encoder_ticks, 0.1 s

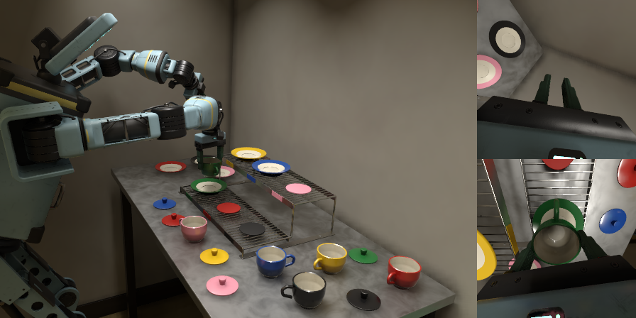R joints 118 6 -99 54 98 -86 -55, 620 -52 141, 0 -1 -100, -98 -21 0, 80. L joints 142 19 -121 69 71 -77 0, 722 264 329, 60 50 -62, 48 40 78, 23. Torso joints 434. Base. Camera -9 -1395 666, 46 83 -32, 88 -48 3
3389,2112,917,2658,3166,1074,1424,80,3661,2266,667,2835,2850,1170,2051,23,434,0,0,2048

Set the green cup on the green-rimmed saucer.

3385,2111,916,2657,3164,1076,1424,70,3661,2266,667,2835,2850,1170,2051,23,434,0,0,2048
